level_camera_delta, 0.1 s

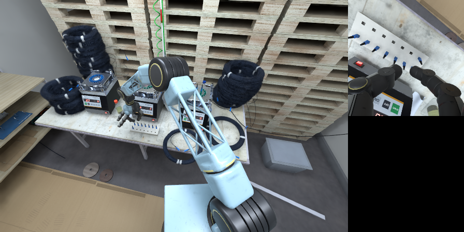R -296 842 682, 1 100 -1, -95 0 -33, 13, tips 0 -19 176, 30 122 159, 0 17 178, -30 124 157. Base. Head -2 50. Camera 989, 0 76 65, 100 0 0

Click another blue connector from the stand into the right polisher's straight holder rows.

R467535500501500500499t500500500i500503497m500500500r500500501 B500500500
